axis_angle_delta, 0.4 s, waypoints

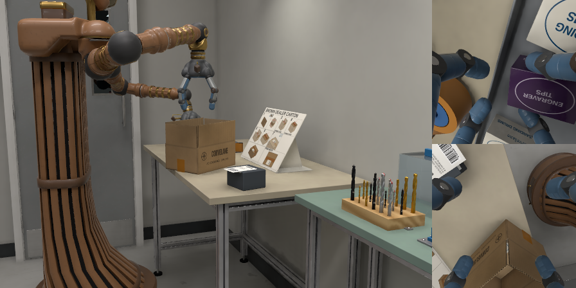R 479 -362 329, 0 0 -100, -61 80 0, 132, tips 0 -76 179, 75 0 179, 0 76 179, -75 0 179. L 535 425 57, 16 -30 -94, -93 27 -24, 64, tips 0 47 178, 36 0 175, 0 -36 175, -46 -5 178. Base. Camera 285 -2208 467, 14 98 -16, 99 -14 0

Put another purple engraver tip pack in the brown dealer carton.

right position: 0.0 0.0 0.0; gripper: 13.1; thumb: 0.0 0.0 0.0; index: 0.0 0.0 0.0; middle: 0.0 0.0 0.0; ring: -0.1 0.0 0.0
left position: 0.1 -0.5 3.6; gripper: 4.5; thumb: 0.0 -1.1 -0.3; index: -0.3 0.0 -0.1; middle: 0.0 0.3 -0.1; ring: 1.4 1.0 -0.4
base: 0.0 0.0 0.0
